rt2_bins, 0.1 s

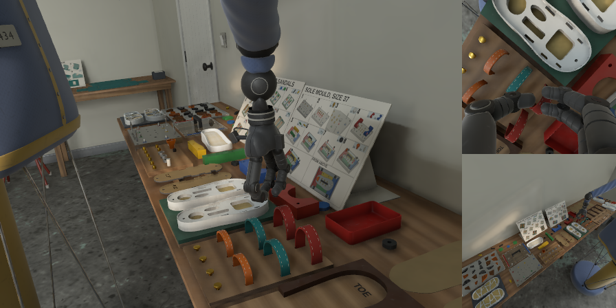R 634 48 79, 1 0 -100, 47 88 0, 9, tips 0 -17 159, 15 14 160, -15 14 160. Base. Camera 664 -803 474, -12 94 -32, 99 9 -9

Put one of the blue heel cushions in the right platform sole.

0 137 137 128 128 128 148 181 128 126 126 128 131 128 128 129 128 128 128 128
